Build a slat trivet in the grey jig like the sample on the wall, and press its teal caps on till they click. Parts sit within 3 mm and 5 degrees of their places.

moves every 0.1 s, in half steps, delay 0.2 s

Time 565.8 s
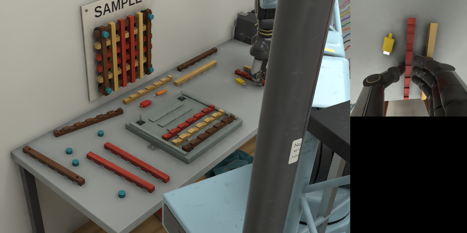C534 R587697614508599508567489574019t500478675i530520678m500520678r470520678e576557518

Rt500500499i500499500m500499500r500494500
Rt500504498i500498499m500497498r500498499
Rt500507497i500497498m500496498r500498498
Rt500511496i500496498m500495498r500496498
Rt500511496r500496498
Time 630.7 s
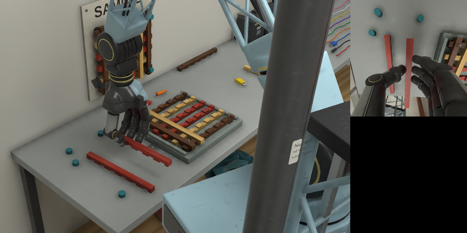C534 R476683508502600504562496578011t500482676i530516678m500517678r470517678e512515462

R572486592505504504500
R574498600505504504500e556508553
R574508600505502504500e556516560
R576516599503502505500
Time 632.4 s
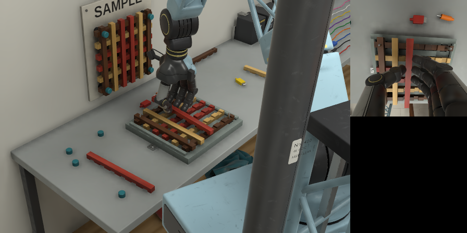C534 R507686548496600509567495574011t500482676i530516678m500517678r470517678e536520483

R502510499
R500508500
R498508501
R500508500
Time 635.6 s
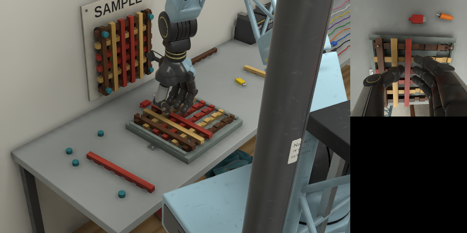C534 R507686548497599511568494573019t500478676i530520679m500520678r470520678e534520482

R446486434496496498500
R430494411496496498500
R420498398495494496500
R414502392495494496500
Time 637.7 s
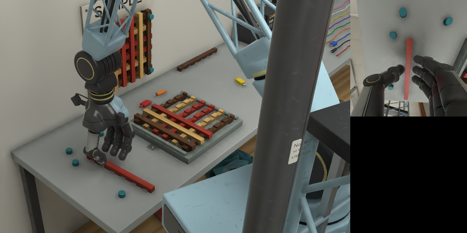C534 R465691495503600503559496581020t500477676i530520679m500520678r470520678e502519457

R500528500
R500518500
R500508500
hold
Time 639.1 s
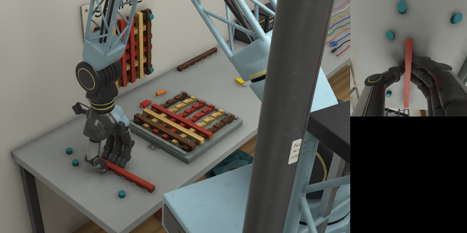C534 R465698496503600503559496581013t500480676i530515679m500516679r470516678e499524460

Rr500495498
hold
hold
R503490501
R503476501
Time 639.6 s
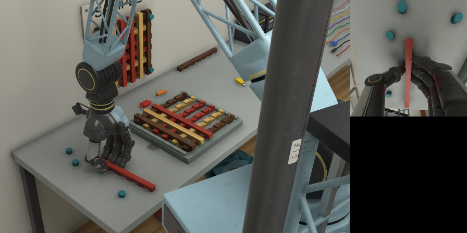C534 R465698496503600503559496581012t500481676i530515678m500516678r470516678e498524460

R500452500
R501436502
R510438513
R523452528500502500500
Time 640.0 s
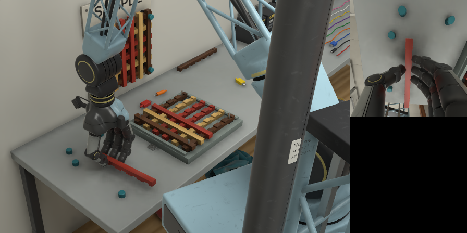C534 R465691496503600504559496581012t500481676i530515678m500516678r470516678e501520458

R542468552501502502500
R558476573502502503500
R572484588502504503500
R576490595502504503500
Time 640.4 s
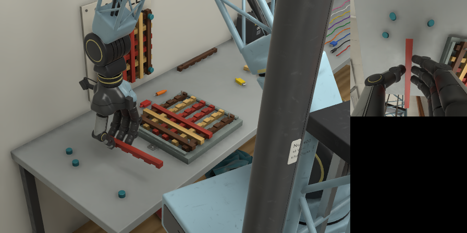C534 R471682503502600504560495580012t500481676i530515678m500516678r470516678e510514456

R577496597502504503500e554504554
R578498598504504502500e555508556
R580500597504504502500e553512552
R580502597504504502500
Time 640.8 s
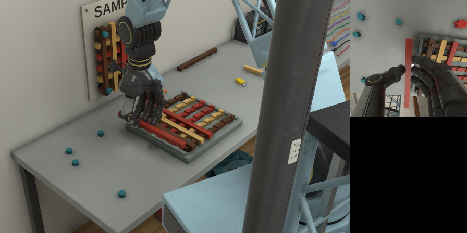C534 R487680523499600506562496578012t500481676i530515678m500516678r470516678e521513466

R577504597504506502500
R575510593504504502500
R565516580502504503500
R553516564
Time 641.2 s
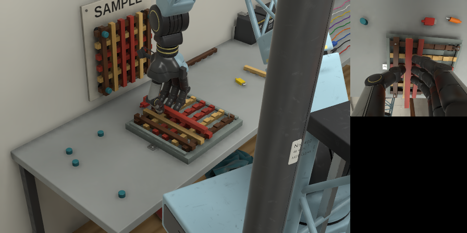C534 R504681543498600508565496576012t500481676i530515678m500516678r470516678e532516477

R535518540503502501500
R518518522
R505512509
hold
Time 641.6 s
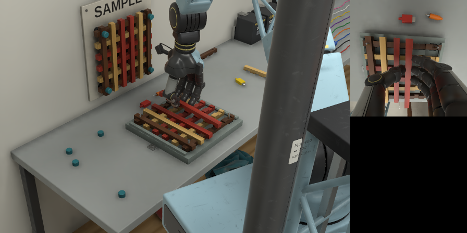C534 R513684554496600508566496575012t500481676i530515678m500516678r470516678e540521486

hold
hold
hold
R499502498501504502500
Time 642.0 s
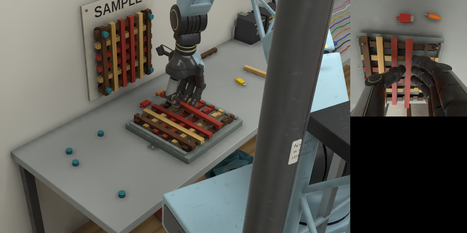C534 R514685555497600509566495575012t500481676i530515678m500516678r470516678e540522487

R499504494503506501500
R500506496
R499508498
R500510500
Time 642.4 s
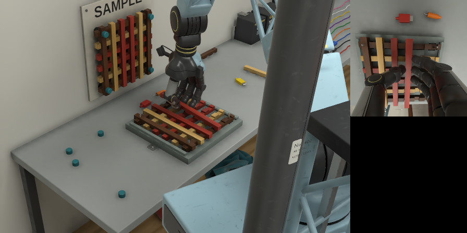C534 R514686555496599510568495573012t500481676i530515678m500516678r470516678e539522487

R500510500
R499508498
R500508500
R500506500
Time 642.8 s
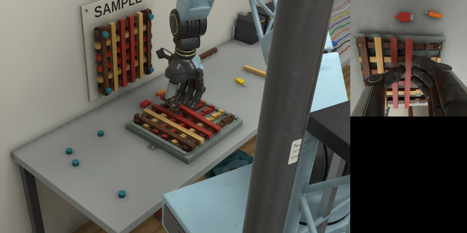C534 R514688555497599510568495573012t500481676i530515678m500516678r470516678e538523487

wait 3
Rt500507497i500496498r500497499
Rt500502500i500499500m500498500r500499500
Rt500499500i500501500m500501500r500501500
hold
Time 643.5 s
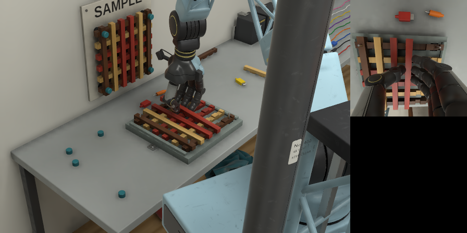C534 R514689555497599510568495573012t500481676i530515679m500516678r470516677e538524488

Rt500499500i500501500m500501500r500501500
Ri500501500m500501500r500502500
Rt500499500i500502500m500502500
hold
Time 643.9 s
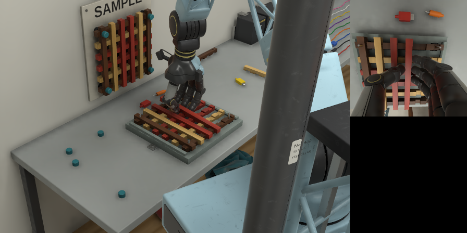C534 R514689555497599510568495573015t500479676i530517679m500517679r470517677e538524488

Rr500502501
R500498500t500498500
R500496500t500498500
Rr500501500
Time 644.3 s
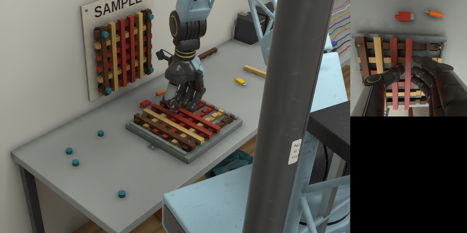C534 R514689555497599510568495573016t500479676i530518679m500519679r470518677e538524488

Rt500500499r500499500
Rt500501500i500502500m500501500
hold
R501496502t500499500i500502499m500502499r500501500
R501486502t500499500r500502500
R504474502m500501500
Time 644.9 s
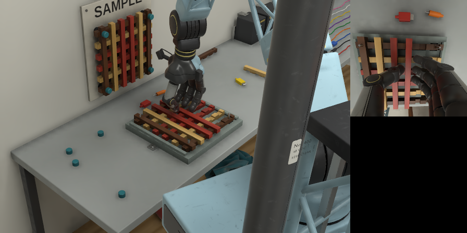C534 R514688555497599510568495573018t500478676i530520679m500519679r470519678e538523488

R508462507
R516456516499500498500
R534466536
R556480557497498499500
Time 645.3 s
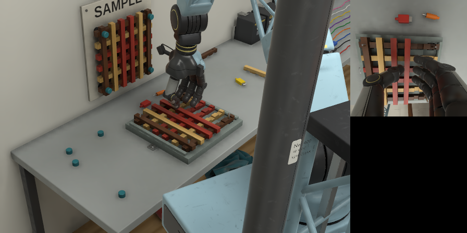C534 R514684556496599511568495573021t500477676i530521678m500521678r470520678e539521485

R577492578496498498500e554520541
R589496589e557528546
R594498594499498498500
R594498594499498498500
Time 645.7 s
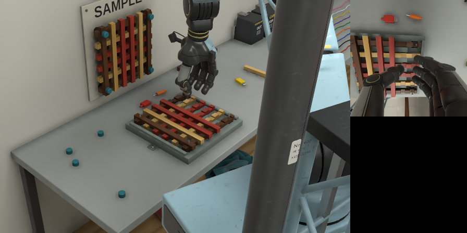C534 R525678566498600509567495574021t500477676i530521678m500521678r470520678e547521488

R594500594498498497500
R594502594498498497500
R594506594499498498500
R596510594499498498500
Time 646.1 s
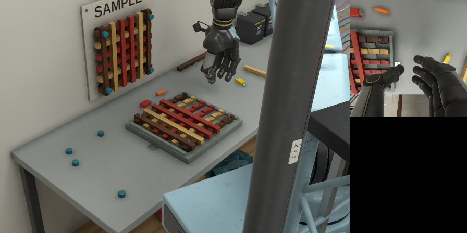C534 R545678586499600507566495575021t500477676i530521678m500521678r470520678e557529498

R594516594499498498500
R591520593498498497500
R592526590e549586553
R589532589501498497500
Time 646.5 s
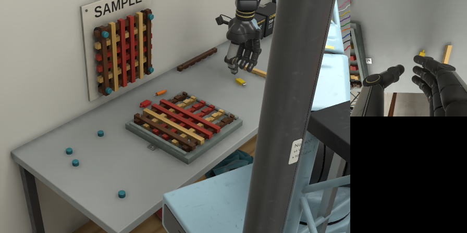C534 R565680605500600504565496576021t500477676i530521678m500521678r470520678e567542509

R579536577501498497500
R562536563
R541528543
R527520526502500499500
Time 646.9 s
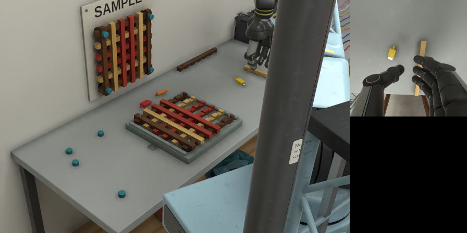C534 R584686623502600502564497577021t500477676i530521678m500521678r470520678e577562520

R511508512
R502502503
hold
hold
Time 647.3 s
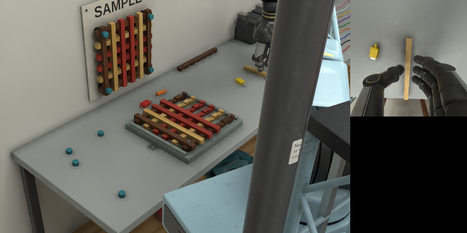C534 R590691630503600502563497577021t500477676i530521678m500521678r470520678e580572524

R497506499
R498512497502498499500
R498524497
R499530498
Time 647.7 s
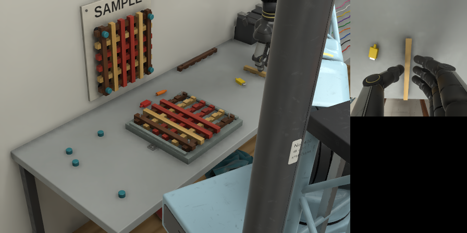C534 R590691630503600503563496577021t500477676i530521678m500521678r470520678e580572524

R499530498
R499520498
R497508499
hold
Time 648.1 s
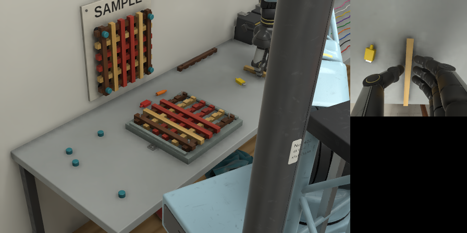C534 R590697629503600503563495578021t500477676i530521678m500521678r470520678e579574525

hold
hold
Rt500503500i500497500m500496500r500497500
Rt500504500i500496500m500494500r500495500
Rt500504500i500496500
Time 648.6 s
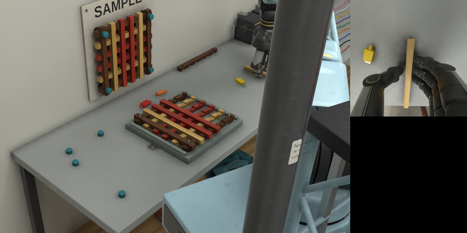C534 R590698629503600504563495578020t500477676i530521678m500521678r470520678e579575525

Rt500504500i500495500m500494500r500495500
Rt500499500i500495500m500499499r500498500
Rt500501500i500500499m500498499r500499500
Rt500505498i500500499m500497498r500498499
Rt500509497i500498499m500495498r500496498
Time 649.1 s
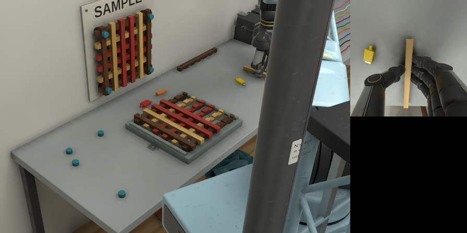C534 R590698629503600504563495578014t500479676i530516678m500516679r470516679e579575525

Rt500511496i500496499m500494498r500495498
hold
Rt500509497
hold
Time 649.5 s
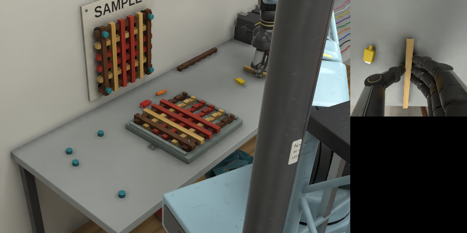C534 R589698629503600504563495578012t500481675i530516678m500515678r470515678e579575525

hold
R501488502
R501472502
R500444500
R498426497
R488426486
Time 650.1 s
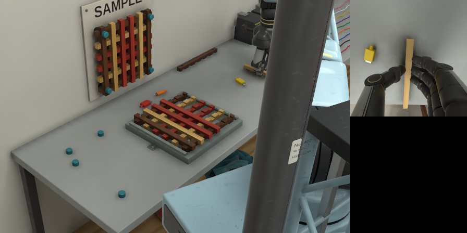C534 R590695630503600504563495578012t500481675i530516678m500515678r470515678e579574524

R472440472
R447458448501500502500
R427468429501502502500
R411478415501502502500e466412453
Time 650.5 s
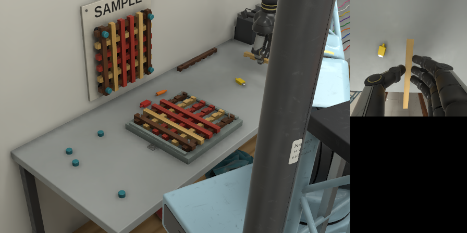C534 R587682627503600504563495578012t500481675i530516678m500515678r470515678e577562520

R406486409499502503500
R406492406500502504500
R406494406
R405498407501500502500
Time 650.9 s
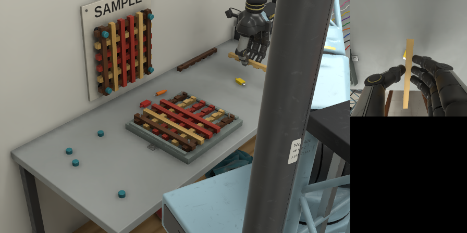C534 R570677610502600506564494577012t500481675i530516678m500515678r470515678e570544510

R405500407499502503500
R406502406500502504500
R406506406
R405512407501500502500
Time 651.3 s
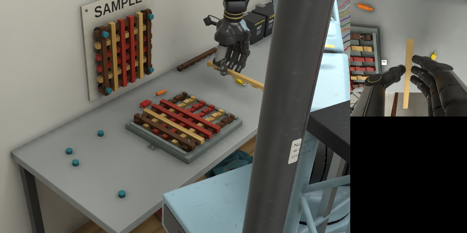C534 R550676591500600508565494576012t500481675i530516678m500515678r470515678e560531500

R407516411501502502500
R420524422499502503500
R438530437499500503500e472496488
R462532462499500503500
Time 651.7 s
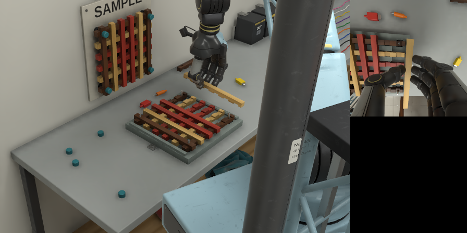C534 R530678572498600509566494575012t500481675i530516678m500515678r470515678e549523491

R482526481
R494516494
hold
hold
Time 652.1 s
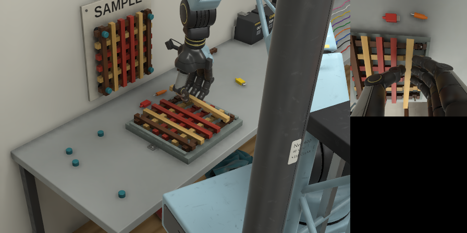C534 R520685563497600509566495575012t500481675i530516678m500515678r470515678e544523490

hold
R500500500i500495498
R497502499
R497504499502500499500
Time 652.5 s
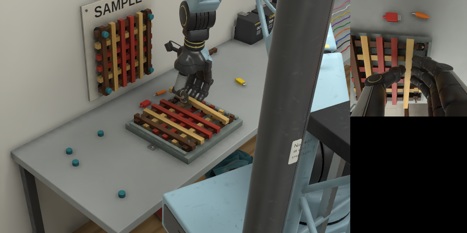C534 R520685563497600509566495575012t500481675i530516678m500515678r470515678e544524490

R497506499
R498508497
R501508497
R502508499
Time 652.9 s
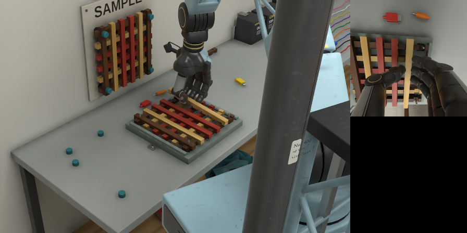C534 R520686562497599510566495575012t500481675i530516678m500515678r470515678e543524491

R500508500
R500508500
R500508500
R500508500
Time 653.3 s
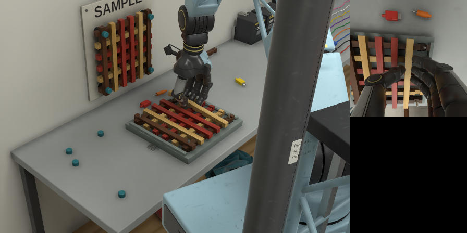C534 R520688562497599510566495575012t500481675i530516678m500515678r470515678e543525491

R500500500
hold
hold
hold
hold
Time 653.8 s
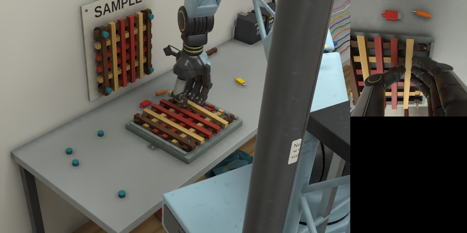C534 R520689562497599510566494575011t500481676i530516678m500515678r470515678e542526492

hold
Rt500508497i500496499m500496499
Rt500504499i500498500m500498500r500498500
Rt500499500i500500499m500500499r500501500
Ri500500499m500501500
Rt500499500i500501500r500501500
Rm500501500r500502500
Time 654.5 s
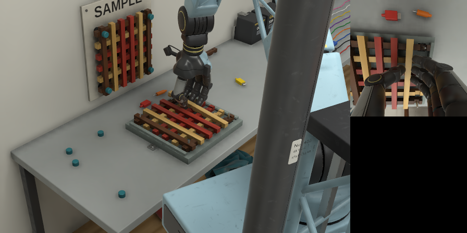C534 R520689562497599510566495575013t500480676i530516678m500516678r470515678e542526492

Rt500499500i500501500m500501500
R500498500i500501500
R500496500
R500496500t500500499m500502500r500502500
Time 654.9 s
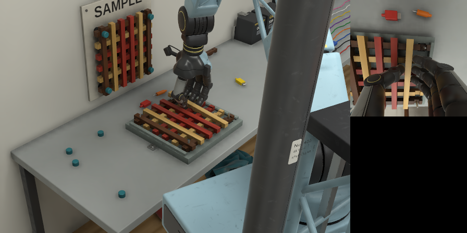C534 R520689562497599510566495575016t500478676i530518678m500517678r470517678e542526492

Rt500501500i500501500
hold
hold
R501488502t500497500i500503500m500503500r500503500
R502476503500498500500t500494500i500507500m500506500r500506500
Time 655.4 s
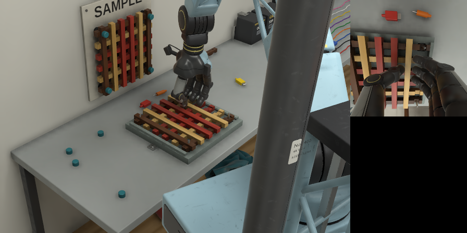C534 R520688562497599510566495575017t500479676i530519678m500519678r470519678e543525492

R503464505500496500500t500491500i500510500m500509500r500509500
R504460511500492500500t500489500i500511500m500511500r500511500
R509468527499484498500t500488500i500511500m500512500r500512500
R513480543497474499500t500488500i500511500m500512500r500512500
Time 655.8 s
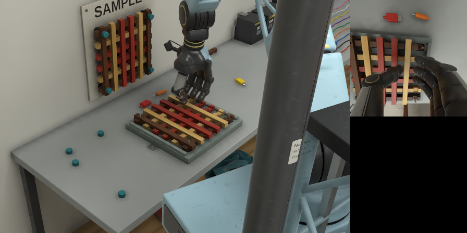C534 R520685563497599510565494576024t500475676i530523678m500523678r470523678e544523489

R520492562497464499500t500488500i500512500m500512500r500512500
R524494577497456499500t500488500i500512500m500511500r500512500
R526496584497450499500t500487500i500512500m500511500r500512500
R526498589499448498500t500487500i500512500m500512500r500512500
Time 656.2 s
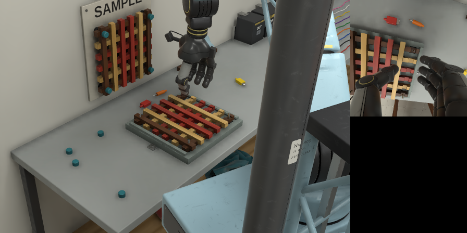C534 R523679571496600508550495586055t500460676i530538678m500539678r470538678e550524492

R529500590499448498500t500487500i500512500m500512500r500511500
R527500591499448498500t500488499i500512500m500512499r500511500
R527502591499448498500t500488499i500511500m500511499r500511500
R527506591499448498500t500488500i500511500m500511500r500512500
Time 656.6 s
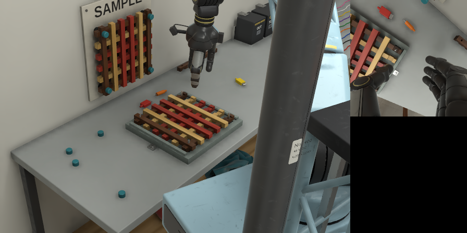C534 R528679589495600504515497599083t500446676i530553678m500552679r470553678e559535503

R526508589501448497500t500487500i500511500m500512500r500512500
R526512589501448497500t500487500i500512500m500512500r500512500
R526518589502446496500t500487500i500512500m500512500r500511500
R528524588502448496500t500489500i500511500m500511500r500511500
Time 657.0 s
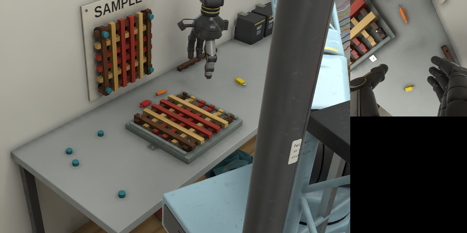C534 R534679608496600501476498597111t500432676i530566678m500566678r470567678e566550514

R526530584502450496500t500488500i500511500m500511500r500511500
R522532578502454496500t500487500i500511500m500511500r500509500
R517532564502462496500t500489500i500509500m500509500r500507500
R513530550502472496500r500506500
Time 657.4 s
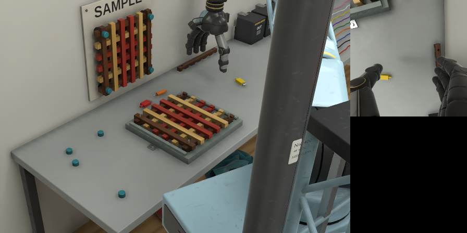C534 R540684627498600499442500581140t500418676i530581678m500582678r470581678e568570524

R509522532503482498500
R507514519502488499500
R503504510
R499502503
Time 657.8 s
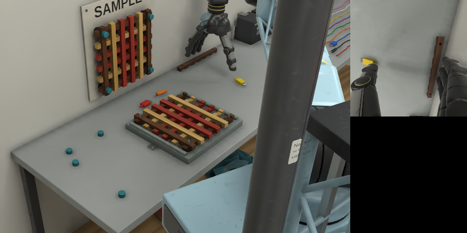C534 R543690637500600499425500566152t500407676i530591678m500591678r470591678e566588529

hold
hold
hold
hold
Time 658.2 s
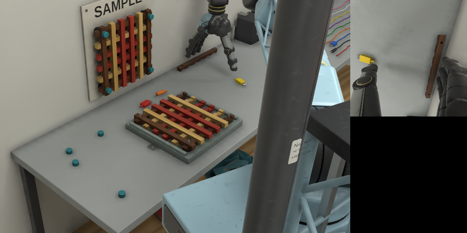C534 R544691639500600500423500564152t500407676i530591678m500591678r470591678e565591530

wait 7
R498502501
R495506503
R491512505
R491516505
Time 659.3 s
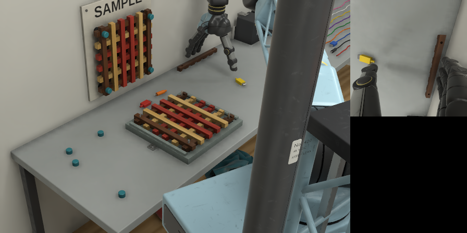C534 R544691639500600500423500564152t500407676i530591678m500591678r470591678e565591530

R494516506503500501500
R498516504
R500514500
R500510500
